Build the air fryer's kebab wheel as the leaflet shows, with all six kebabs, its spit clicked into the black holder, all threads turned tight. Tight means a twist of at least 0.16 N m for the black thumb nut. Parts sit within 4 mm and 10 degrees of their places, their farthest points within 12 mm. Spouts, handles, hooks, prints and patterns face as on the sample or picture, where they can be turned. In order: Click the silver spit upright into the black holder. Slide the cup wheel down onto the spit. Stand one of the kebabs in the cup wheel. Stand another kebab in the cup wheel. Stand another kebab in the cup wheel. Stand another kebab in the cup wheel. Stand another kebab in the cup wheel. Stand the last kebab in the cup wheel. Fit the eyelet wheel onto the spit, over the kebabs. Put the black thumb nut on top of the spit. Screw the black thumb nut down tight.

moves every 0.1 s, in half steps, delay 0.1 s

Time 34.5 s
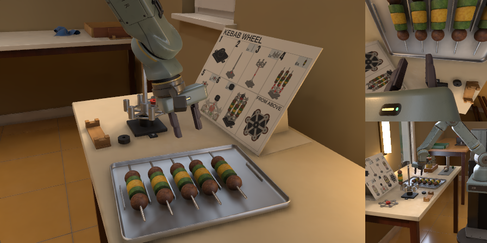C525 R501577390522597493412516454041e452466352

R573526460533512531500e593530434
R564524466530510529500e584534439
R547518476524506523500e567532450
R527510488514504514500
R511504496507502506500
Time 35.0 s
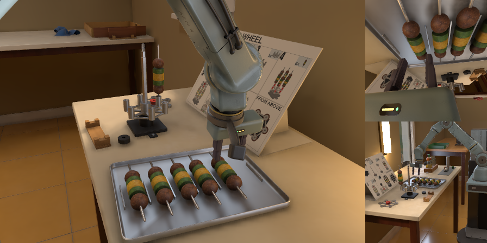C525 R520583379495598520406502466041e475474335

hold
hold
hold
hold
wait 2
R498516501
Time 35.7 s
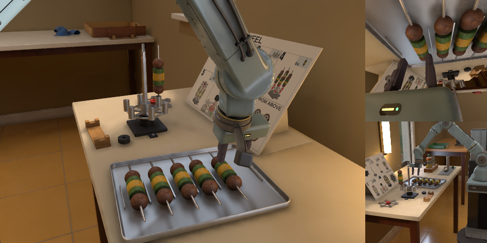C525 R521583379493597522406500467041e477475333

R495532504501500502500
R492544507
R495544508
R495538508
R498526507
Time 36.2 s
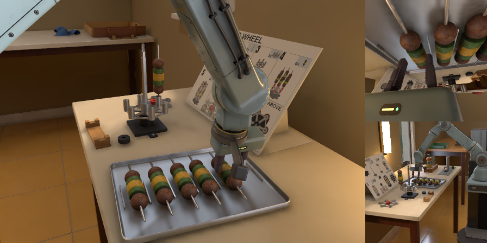C525 R520592380492597523406500467041e481480335

R500514504
hold
hold
R500500500500500500460
hold
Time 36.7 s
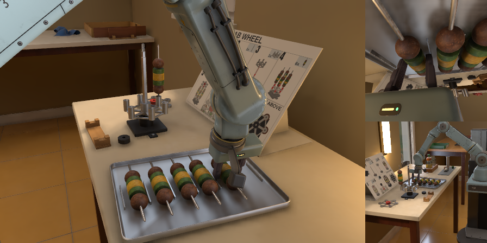C525 R519595381492597523406500467041e482482336

hold
hold
hold
hold
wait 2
R500478500
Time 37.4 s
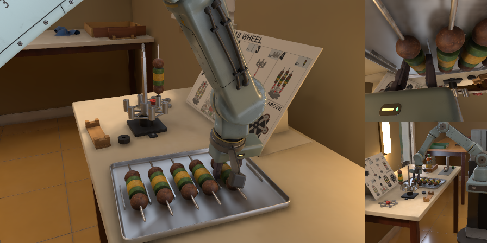C525 R519595381492597523406500467032e482482336

R499458503499498498500
R494442513497488486500
R488436526493476475500
R484436536491468465500
R483442540492464460500
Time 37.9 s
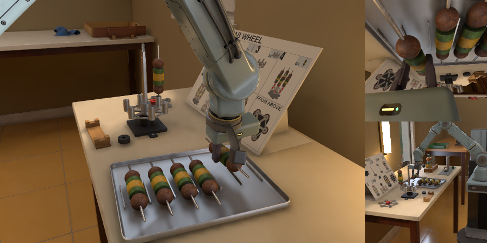C525 R518584384499598520409508458032e474474338

R482450543493464458500
R483454547495464459500
R484458549495462459500
R483462547495462459500
R482466549497462458500
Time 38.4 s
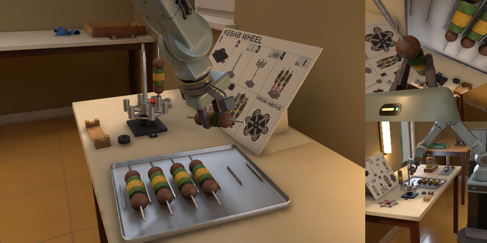C525 R514570396530593520438535429032e454465347

R482470549499464458500
R480472550499462458500
R480474550500462460500
R482476549498464460500
R480476550497462458500
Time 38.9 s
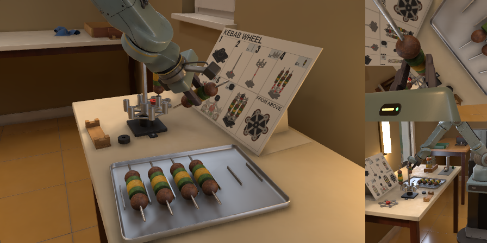C525 R509562410554577534485549414032e433464360

R478478551500460460500e432528551
R480480550500460460500e444530544
R480482548500462460500e451534542
R476482550497460458500
R477484547498460460500
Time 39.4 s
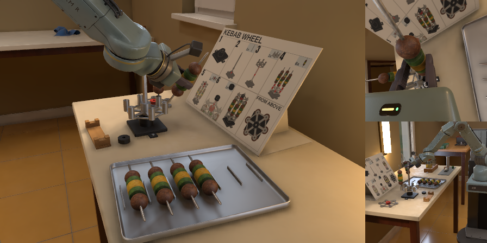C525 R503556424562554556536544418032e415472373

R476486550498460460500
R475488548498462460500
R475488548498460460500
R474490546496460461500
R477492543497462463500
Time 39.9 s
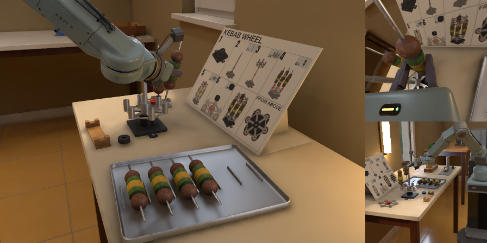C525 R495553437553534578577521439032e408482383

R479494536497468469500
R487496522499478479500
R492498512
R497500503499498498500
hold
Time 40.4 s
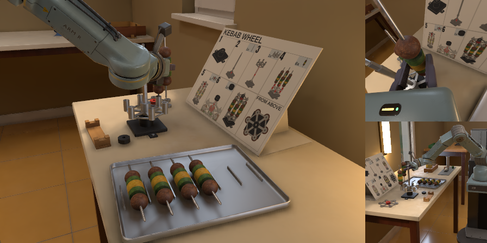C525 R491551445539524589592499460032e408488387

R502498499500500500500
hold
R500500500
hold
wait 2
R498508501
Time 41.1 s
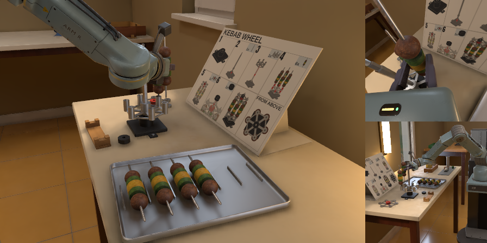C525 R491551445539525589592499460032e408488387

R496516501499500503500
R496522501
R496524501498498501500
R498530501498498501500
R500532500
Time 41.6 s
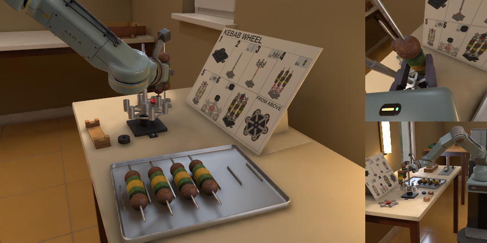C525 R490556446538526589592500461032e408490388

R498530501
R498522501
R500512500
R500504500501500502510
R500500500501500502508
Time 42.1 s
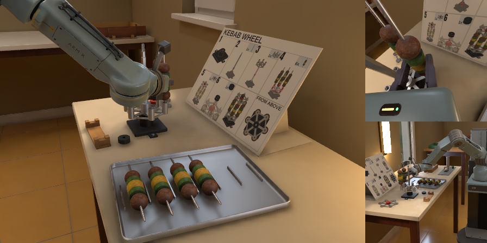C525 R490563446538526589592499461032e409495391

hold
hold
hold
hold
R493494481
R487490464499504503500
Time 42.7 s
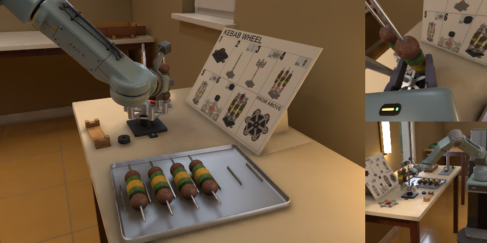C525 R490563445538526589592500461041e410495391

R485490454500512511500
R491496452499522520500
R496500455500532528500e481460473
R499504458500540534500
R504508458501542538500
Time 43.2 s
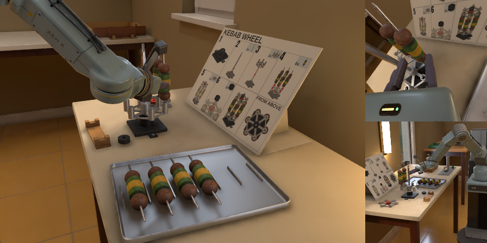C525 R487561433549534580581515444041e406486385

R505510456501542538500
R509510456501542536500
R509512456501542536500
R511516455501542538500
R513516455501542538500
